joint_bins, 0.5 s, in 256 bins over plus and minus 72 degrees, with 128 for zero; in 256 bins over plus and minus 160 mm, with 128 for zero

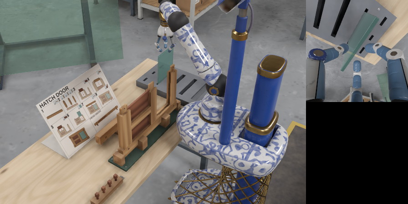R joints -5 37 -54 86 32 72 -50, 515 -250 198, 0 0 -100, 100 -4 0, 38, tips 0 -27 147, 23 13 146, -23 14 146. Torso joints 511. Base. Camera -423 1317 1286, 42 -65 -63, -84 -54 0

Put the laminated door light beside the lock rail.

129 131 131 132 130 122 126 26 128 137 128 119 123 128 136 123 128 128 128 128 128
